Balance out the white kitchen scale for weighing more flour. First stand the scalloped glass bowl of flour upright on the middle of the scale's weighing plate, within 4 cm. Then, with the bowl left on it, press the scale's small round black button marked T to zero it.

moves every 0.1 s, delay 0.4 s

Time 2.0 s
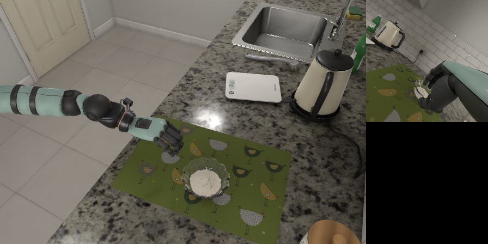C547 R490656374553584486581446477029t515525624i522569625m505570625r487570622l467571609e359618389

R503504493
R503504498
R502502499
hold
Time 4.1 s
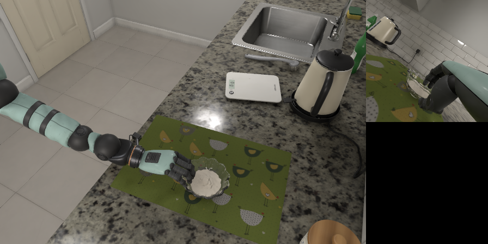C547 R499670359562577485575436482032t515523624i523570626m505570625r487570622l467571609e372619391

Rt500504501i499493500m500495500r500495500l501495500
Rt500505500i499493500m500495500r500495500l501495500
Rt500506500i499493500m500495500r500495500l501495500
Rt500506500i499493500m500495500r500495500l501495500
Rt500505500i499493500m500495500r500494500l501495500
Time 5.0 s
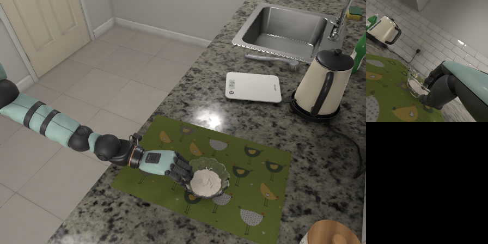C547 R499671359562577485575436482013t515531625i521558626m505561625r488562622l469563609e373619391

Rm500494500l501495500
Rt501516495i499492497m500498499r500497499l501493500
Rt503530487i499485493m500496496
Rt505539480i498480490m500492494r500495498
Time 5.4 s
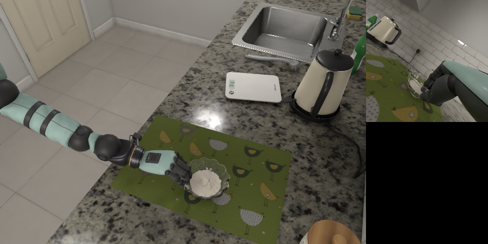C547 R499670359562577485575436483003t515536625i521552626m505555626r488559622l470556609e373619391

R500498500t506536481i498479489
R500495500499500499500i498478489r500494498
R500490500498500497500t506534482
R500485501497500496500
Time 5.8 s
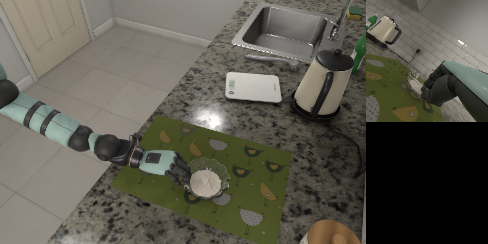C547 R499671359562577485575436483000t514539624i521552626m505553625r488560622l471549610e373619391

R500481501496500496500
R500478501496500496500
R500480500497500496500
R500485499
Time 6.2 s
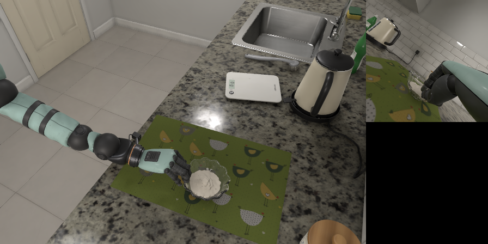C547 R499668359564575483573434484000t514540624i521552626m505553624r488559621l472549610e372619391

R500492499
R500497500
hold
hold
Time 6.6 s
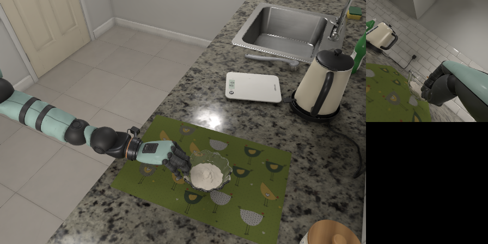C547 R499659360568571480570430487000t514540624i521552626m505553624r488559621l472549610e369619392

hold
R500499500 B500502500
B500507500
B500515500
B500524500
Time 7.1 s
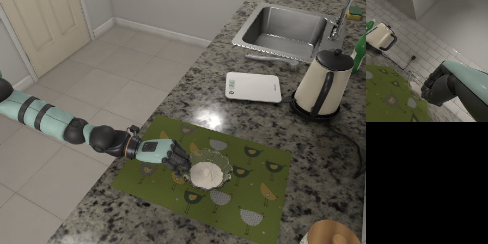C547 R499658360568571480570430487000t514540624i521552626m505553624r488559621l472549610e369619392

B501532500
B501539500
Rt507534482i498477488 B501546500
B501552499
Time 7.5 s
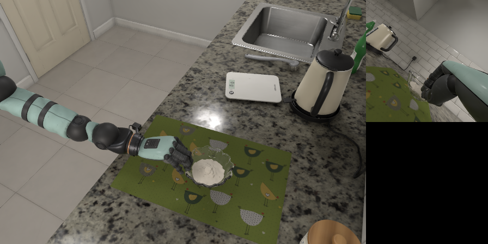C547 R501658363568571480570430487000t514540624i521552626m505553624r488559621l472549610e370619395

B501557499
B501561500
B501564500
B501567500
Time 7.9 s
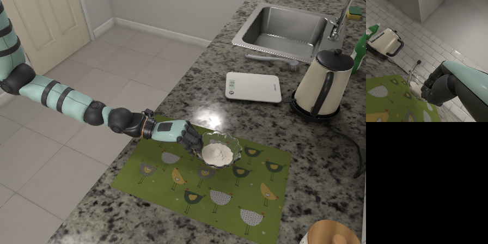C547 R510658380568571480570430487000t515540624i521552626m505553624r488559621l472549610e378619410

B501569499
B501569499
B501569500
B501568500
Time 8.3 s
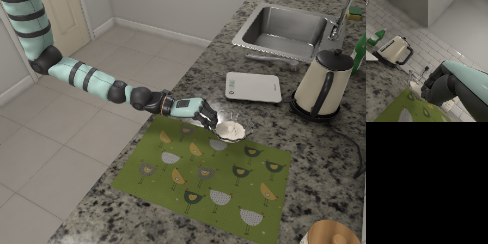C547 R523658404568571480570430487000t515540624i521552626m505553624r488558621l472549610e390619433

B501566500
B501563499
B501559499
Rt506533483i498476488m500492496r500494498 B501553500
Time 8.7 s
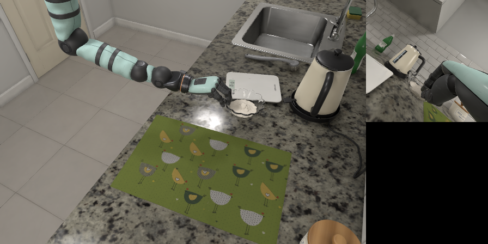C547 R537658431568571480570430487000t515540624i521552626m505553624r488558621l472549610e405619460

B501547500
B501542500
B501535500
B501527500
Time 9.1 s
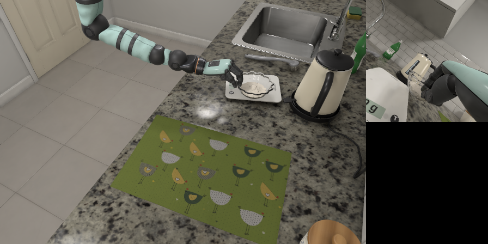C547 R550658455568571480570430487000t515540624i521552626m505553624r488558621l472549610e418619485

B500519500
B500511500
hold
hold
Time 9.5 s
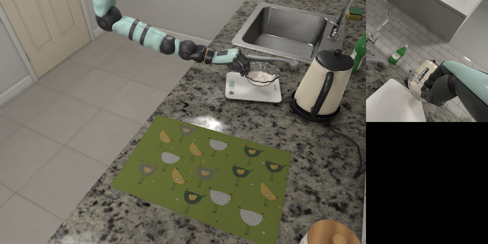C547 R559658470568571480570430487000t515539624i521552626m505553625r488558621l472549610e427619502

hold
hold
R499502499
R498505498
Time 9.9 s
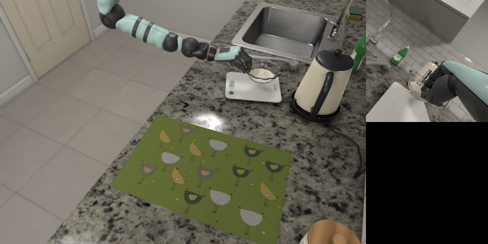C547 R560658473568571480570430487000t515539624i521552626m505553625r488558621l472549610e430619507

R498508498
R498510498500500500500
R499511499500500501500
R500510499500501502500
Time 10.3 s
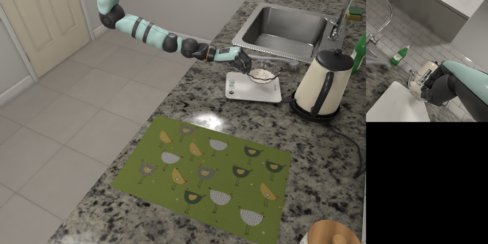C547 R560659473568571480570430487000t515539624i521552626m505553625r488558621l472549610e430619506

R500507500
R500506500501500501500
R500504500t505533483i498475487m500493496
R501502500
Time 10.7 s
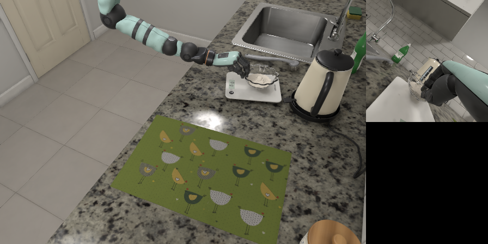C547 R559664472566572480571431486000t515539624i521552626m505553625r488558621l472549610e430619506

hold
hold
hold
R500500500t502517493i499487494m500496498r500497499
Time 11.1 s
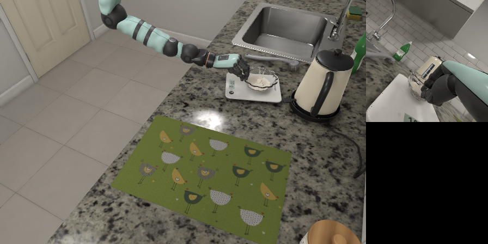C547 R559666472565573480572432485000t515539624i521552626m505553625r488558621l472549610e431619506

Rt500499500i500499500m500499500r500499500
Ri500501500m500501500r500501500l500501500
hold
Rt500501500i500501500m500502500r500502500l500502500
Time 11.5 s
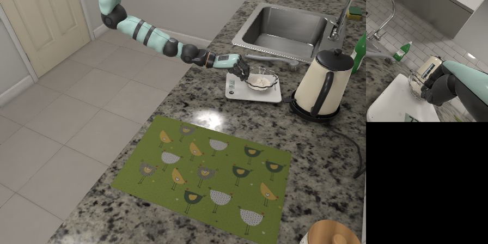C547 R559667472565573480572432486000t515539624i521552626m505553625r488557621l472549610e432619506

Rt500500499i500501500r500502500l500502500
Rt500496500i501506500m500505500r500505500l499505500
Rt500491500i501511499m500508500r499508500l497514501
Rt500489500i501514499m500511500r499510500l497514500
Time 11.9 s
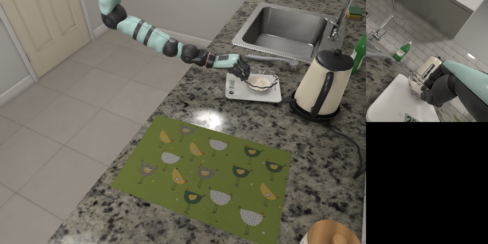C547 R559666472565573480572432486002t515537624i521554626m505554625r488559621l471549609e432619506

Rt500489500i501511499m500512500r499511500l497515500
Rt500494500m500508500r499507500
Ri500502500r500503500
Rr500499500
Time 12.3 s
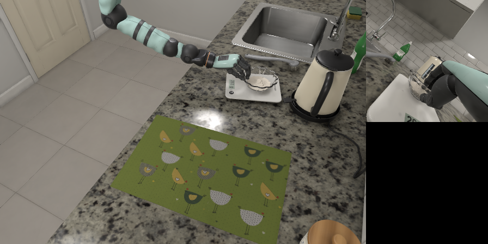C547 R559666472565573480572432486015t515531624i522562626m505561625r488565621l469559610e431619506

Rr500498500
R499498500r500497500
R496495501
R492489502
R487481502500500501500
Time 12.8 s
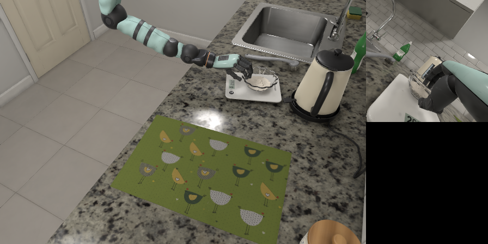C547 R559666472565573480572432486032t515523624i523570625m505570625r487573621l467571610e432619506

R484480498501501503500
R484484491503504507500
R486491484505505510500
R489499481506505512500
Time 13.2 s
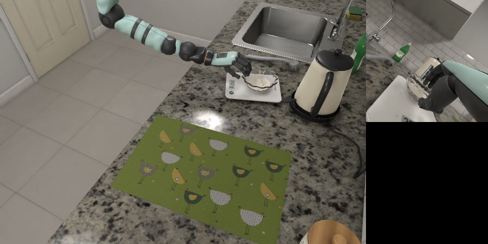C547 R557663473565573480572432486032t515523624i523570625m505570625r487571621l467571610e429619507

R492504480506506512500
R494505481505506511500
R494505483505505510500
R496504486504504508500
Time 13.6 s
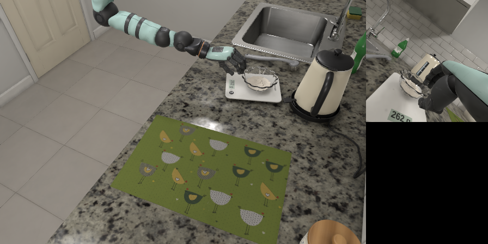C547 R550658468555582481579442478032t515523624i523570625m505570625r487571621l467571610e423618510

R498503489503503506500
R498502493502502504500
R499501496501501502500
hold
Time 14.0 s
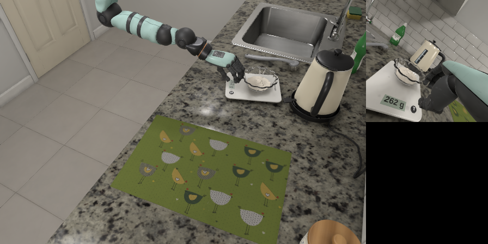C547 R546660460540591484584457467032t515523624i523570625m505570625r487571621l467571610e427619509

hold
hold
Rt504502501i500504501m500500501
Rt528516498i502519501m500511503r500505501l500501500
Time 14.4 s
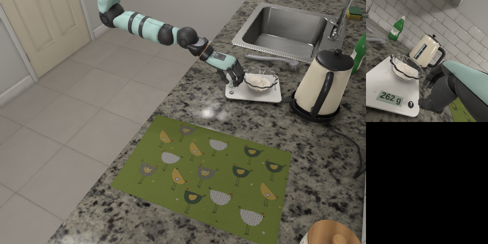C547 R546661458535593486586463464032t515523624i523570625m505570625r487571621l467571610e429619508

Rt547535485i505548491m500543502r498522502l498511499
Rt545553468i506558479m500564490r496546496l495524495
Rt519559457i505548474m500561478r495556484l491540484
Rt492548464i503524482m500535480r495548476l492537479
Rt486526481i501510490l495521485
Rt493506496i500500501m500502498r499509492
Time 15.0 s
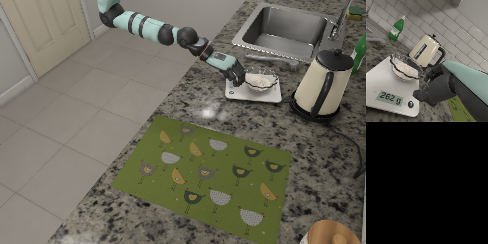C547 R546661458535593486586463464037t545538622i525593625m505587629r486579623l466574610e429619508

Rt498493507i497478518m500482511r500496504l500500501
Rt494479512i494445529m500429514r504455520l504483511
Rt482466511i492424523m500403481r508412502l513441510
Rt470457501i494434504m500426457r507412463l516424478
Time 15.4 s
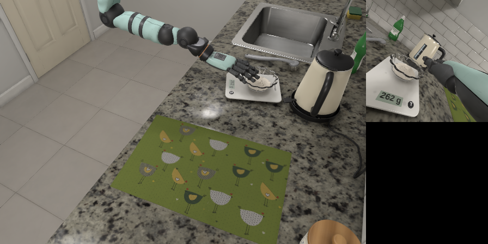C547 R546661458535593486586463464028t561601576i530640600m505647608r480641602l457617590e429619508

Rt472464495m500469455r503449446l511445460
Rt481477496l503480463
Rt490490495
Rt493496495i501510504l500500495
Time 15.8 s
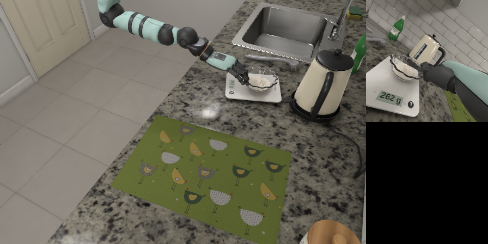C547 R546661458535593486586463464000t552582587i524586629m505575620r485591620l462593603e429619508

Rt493496496l500500498
Rt494496496i501513505
Rt494495496
Rt495494496i501514506
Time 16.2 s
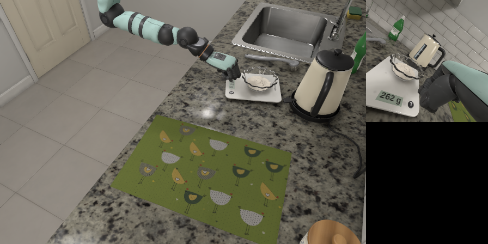C547 R546661458535593486586463464000t531548586i520537620m505544575r489541567l473538562e429619508

Ri501515506
Rt495494495
Rt496494496
Rt496494495i501517507
Rt496493496
hold
Rt496494497
Rt497494496
hold
Rt499499498i500503501
